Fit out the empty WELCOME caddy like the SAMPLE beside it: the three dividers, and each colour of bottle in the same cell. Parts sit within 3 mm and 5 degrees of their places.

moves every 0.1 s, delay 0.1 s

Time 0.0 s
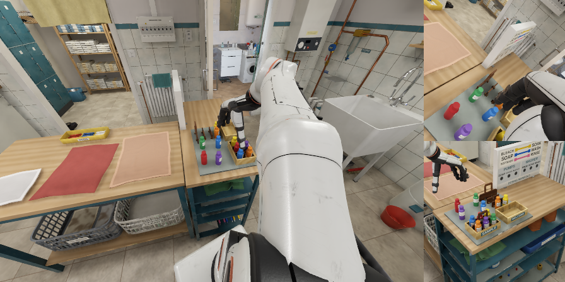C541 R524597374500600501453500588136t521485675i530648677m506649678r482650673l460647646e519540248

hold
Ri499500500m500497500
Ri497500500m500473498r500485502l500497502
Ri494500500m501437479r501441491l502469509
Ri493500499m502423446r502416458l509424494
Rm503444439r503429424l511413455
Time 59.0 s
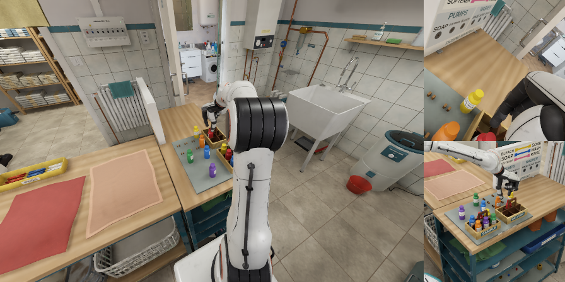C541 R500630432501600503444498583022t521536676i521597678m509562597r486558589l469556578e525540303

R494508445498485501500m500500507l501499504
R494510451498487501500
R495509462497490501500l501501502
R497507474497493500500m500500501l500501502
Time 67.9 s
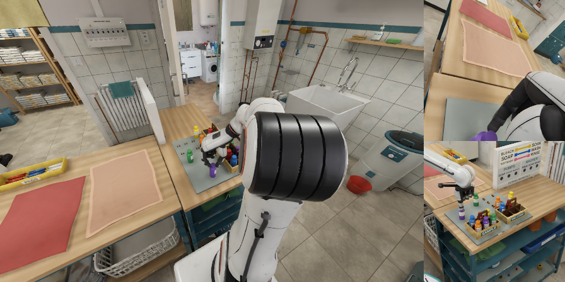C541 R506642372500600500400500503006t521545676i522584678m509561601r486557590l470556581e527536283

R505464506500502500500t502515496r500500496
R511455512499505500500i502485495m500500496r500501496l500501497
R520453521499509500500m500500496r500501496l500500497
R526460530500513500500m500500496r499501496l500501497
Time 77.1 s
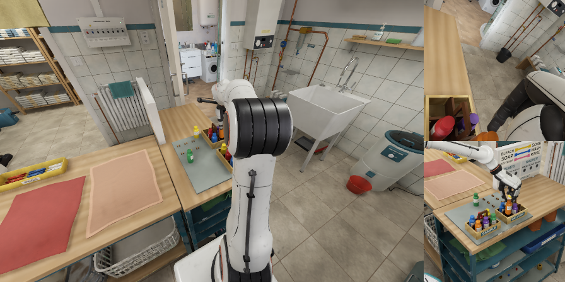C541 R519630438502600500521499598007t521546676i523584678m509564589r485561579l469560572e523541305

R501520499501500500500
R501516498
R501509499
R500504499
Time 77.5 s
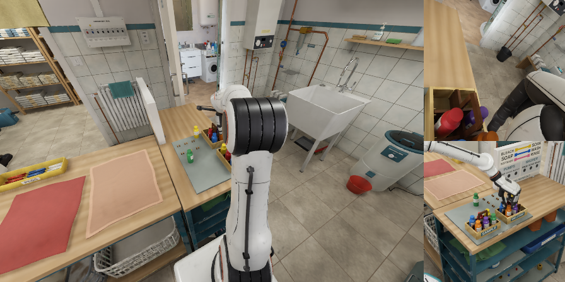C541 R519639438503600501521498598007t521546676i523584678m509564589r485561579l469560572e523542307

hold
hold
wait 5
Rt502507498i501493498
R500500498t499500500i500499500
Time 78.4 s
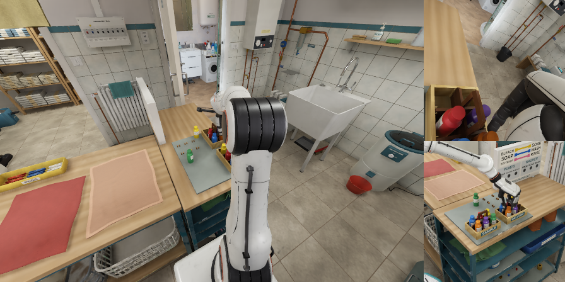C541 R519641438503600501521498598007t521546676i523584678m509564589r485561579l469560572e523542307

Rt500499500i500501500
R501499499t500499500i500502500
R501499499t500498500i500502500
R500497499t500497500i499503500
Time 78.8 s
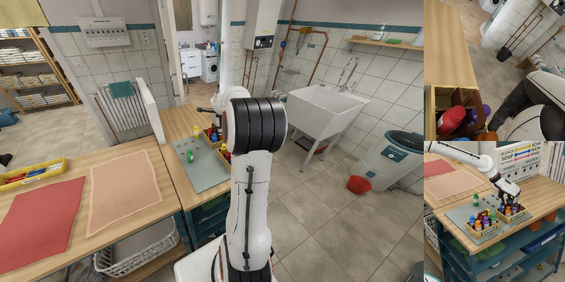C541 R519641438503600501521498598010t521544676i523586678m509564589r485561579l469560572e523542307

R500487499t500491500i499510500m500499506r500498505l501497503
R498477496t500493500l500498504
R492474481500503500500t500496500m500498511r500497510l501497508
R484477465499506500500m499500506l501499504
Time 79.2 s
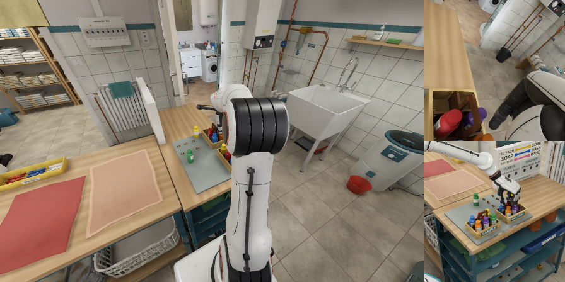C541 R518636438503600501521498598021t521536676i522595678m509563593r486559583l469557575e523541305

R475484454499508501500m499502506r500500505l502497505
R468493451499509501500m500500503r500500503l501499504
R464500454499509500500m500500503r500500503
R460503457499509500500m500500503r500500503
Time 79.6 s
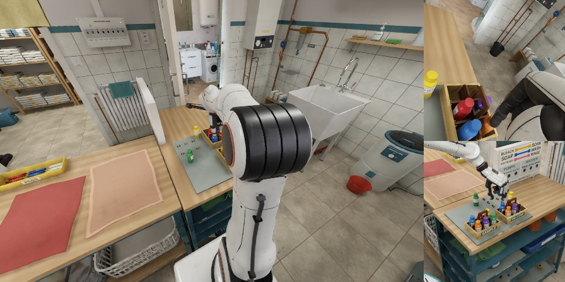C541 R508629421502600501531498595023t521536676i522597678m509563601r486558590l470555582e522537290

R456506462498509501500m500500503r500499502l500501502
R454508467498509501500
R452509472498508501500m500499502
R456509478498507501500
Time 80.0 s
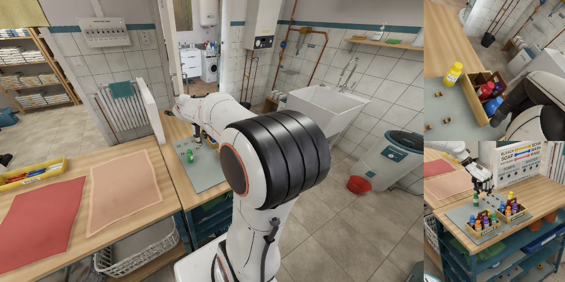C541 R490631404501600502545498589022t521536676i522597678m509562604r486557594l469556584e522536282

R466507485498506501500
R476505491499504501500
R488502496
hold
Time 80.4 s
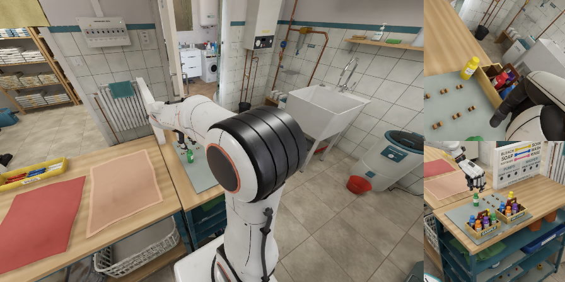C541 R474634397500600501553499585022t521536676i522597678m509562605r486557594l469556585e518536286

hold
hold
hold
hold
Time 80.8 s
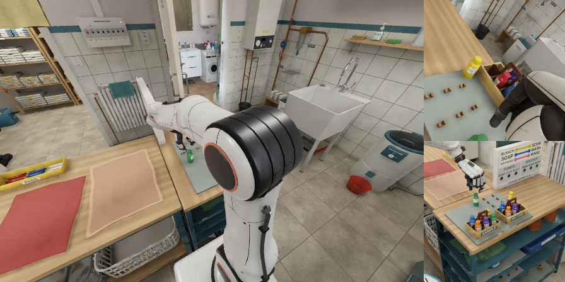C541 R473634396500600500553500585022t521536676i522597678m509562605r486557594l469556585e517537286

R501500500
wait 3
R501508500t500504500i499495500
R500516501499500500500
R500517501i500494500
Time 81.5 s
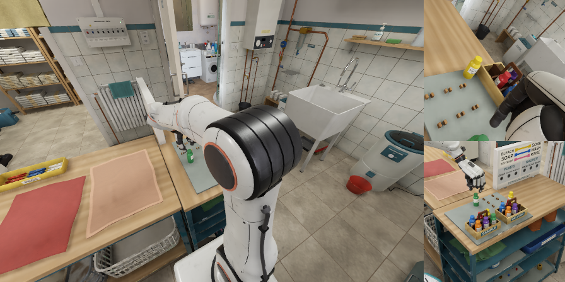C541 R473636397500600500553500585021t521537676i522596678m509561605r486557594l469556585e517537287

R500513500t500503501i500494500
R501508499t500503501i500494500
R501504499t500504500i500494500
Rt500506500i501493500
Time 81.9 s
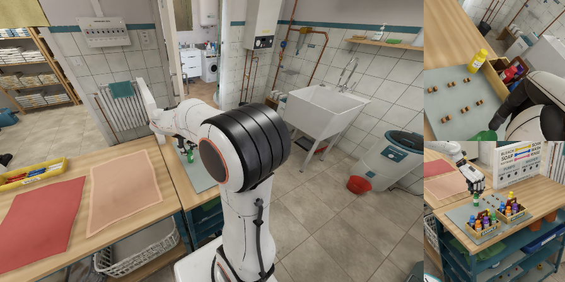C541 R473642397500600499553501585013t521541677i522589679m509562605r486557594l469556585e515537289

Rt500506500i501493500
Rt500502499i500497499
Rt501507498i501492497m500500498r500501498l501500499
Rt501512496i502487495m500499495r500500496l501500496
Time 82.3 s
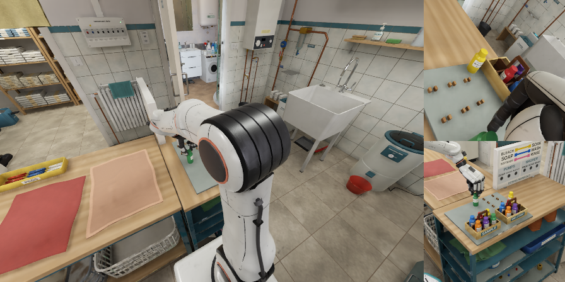C541 R473642397500600500553500585008t521544678i522585679m509562605r486557594l469556585e515537289

R501498500t502516495i503485495r500500496
R502490503500501500500m500500495r500500496l501501496
R505479509500503500500t501516495i502485495m500500495r500500496l501501496
R512468522500505500500r500501496
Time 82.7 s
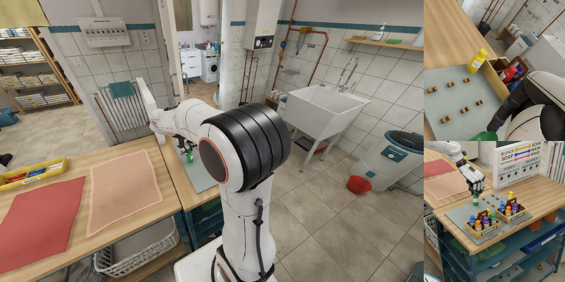C541 R473641397500600499553500585006t521545676i523584678m509561600r486557589l470556581e515537289

R519462534500508500500t502516496m500500496r500501496l500501497
R523461541500510500500m500500496r500501496l500501497
R524463544500510500500
R525464547501510499500m500500496r500501496l500501497
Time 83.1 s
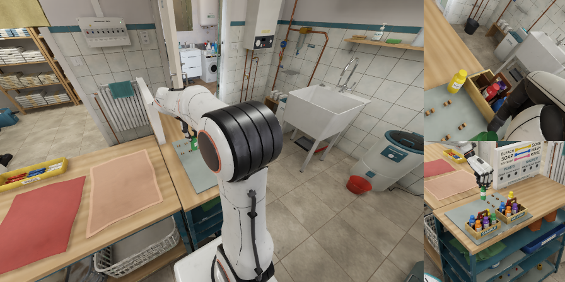C541 R480626411500600499562501578007t521545676i522584678m509562595r486558584l470558576e514539295

R525466547501511499500
R526469546501511500500m500501497r499502498l500501498
R526472546501511500500
R523478541501510499500m500502498r499502499l500501499
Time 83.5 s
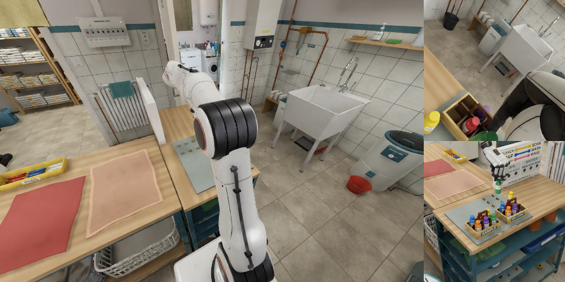C541 R491611431499600499574501567007t521545676i522584678m509562591r486559581l469559573e511545311

R519483536501508499500
R518486533501507499500
R516492528501507500500
R512501522501505500500
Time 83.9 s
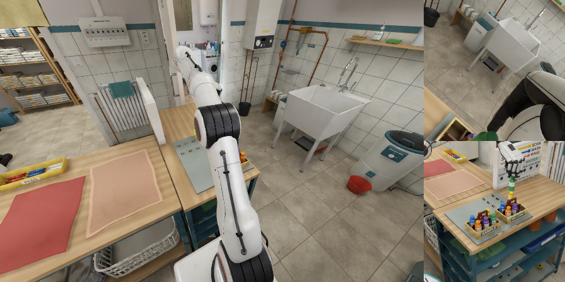C541 R500603448500600499583501556008t521545676i522584678m509564590r485560580l469560573e508557329

R510506519501504499500
R509507518501504499500
R510507518501504500500
R508514512501503500500
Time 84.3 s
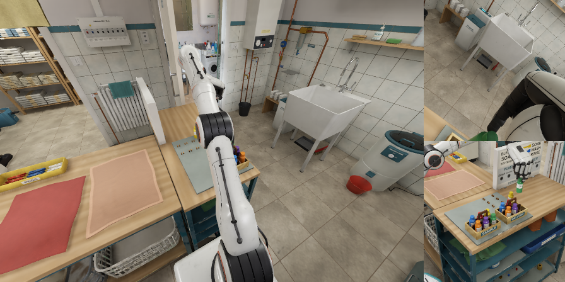C541 R505605458500600499587500549008t521545676i522584678m509564590r485560580l469560573e506575345

R504524504
R500529499
R499531498
R499531498
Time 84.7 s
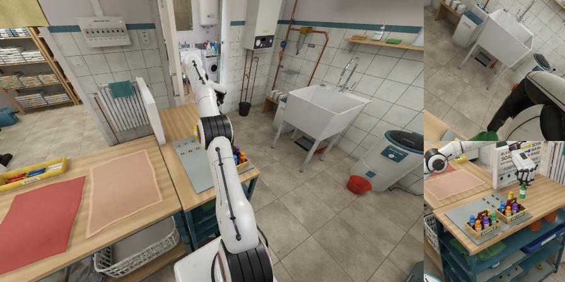C541 R507615461500600499588500547008t521545676i522584678m509564590r485560580l469560573e507572343

R500529498
R500518498
R500508498
hold
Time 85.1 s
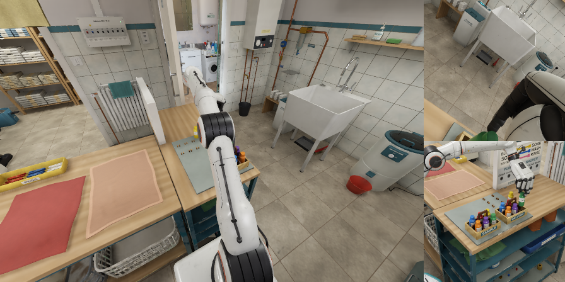C541 R507627461500600500588500548008t521545676i522584678m509564590r485560580l469560573e508569341

hold
hold
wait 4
R502505497
R504512496501501499500
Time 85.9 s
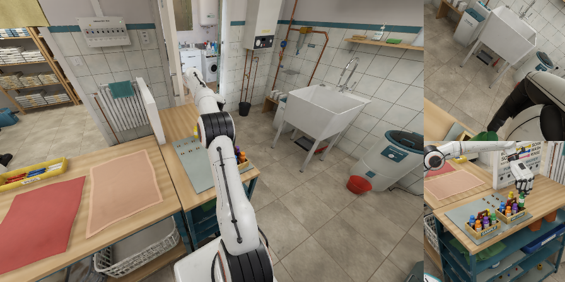C541 R507627461500600500588500548008t521545676i522584678m509564590r485560580l469560573e508569341

R503519497
R501523498
R500521499
R500515499
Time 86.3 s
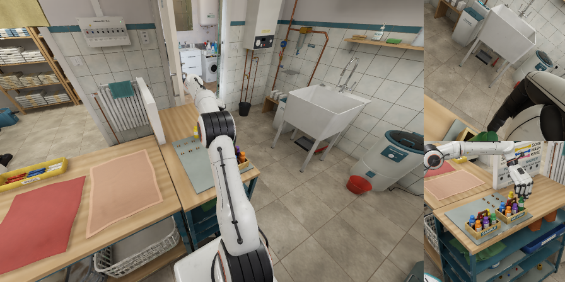C541 R508635460501600501588499547008t521545676i522584678m509564590r485560580l469560573e508568340

R500508499
R500503499
R501501499
hold
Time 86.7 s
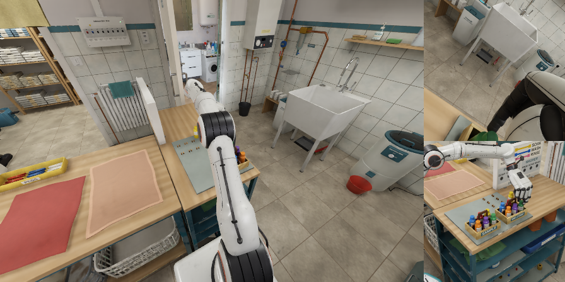C541 R508640460501600501588499547008t521545676i522584678m509564590r485560580l469560573e508568340

hold
hold
R500499499t502508498i501492498
Rt500501500i500499500
Rt500499500i500501500
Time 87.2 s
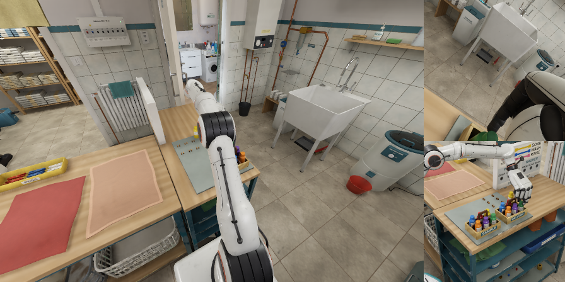C541 R508641460501600501588499547008t521545677i522584678m509564590r485560580l469560573e508568340

Rt500498500i500501500
Rt500498500i500502500
R500496499t500498500i500502500
R499486498500499500500t500493500i499510499m500498504r500499502l501497503
